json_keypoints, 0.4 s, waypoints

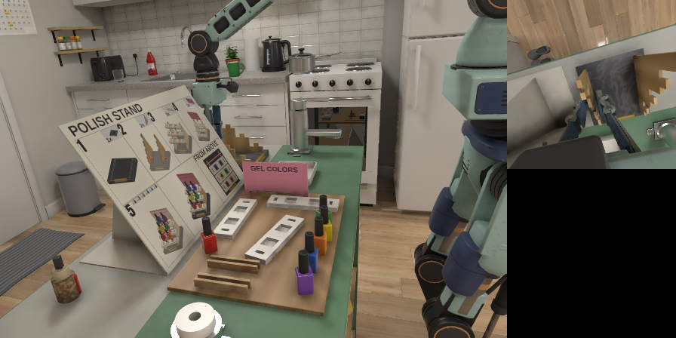R 695 -4 84, 0 0 -100, -1 -100 0, 22. Base. Camera 271 905 376, 31 -88 -35, -95 -30 -8
{"arm": {"points": [695.6, -4.3, 203.9, 695.3, 17.2, 84.0, 694.8, -24.8, 83.8]}, "base": [0.0, 0.0, 0.000]}

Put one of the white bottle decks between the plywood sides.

{"arm": {"points": [670.3, -2.5, 263.0, 670.4, 34.0, 143.2, 669.4, -38.0, 142.9]}, "base": [0.0, -0.3, 0.000]}
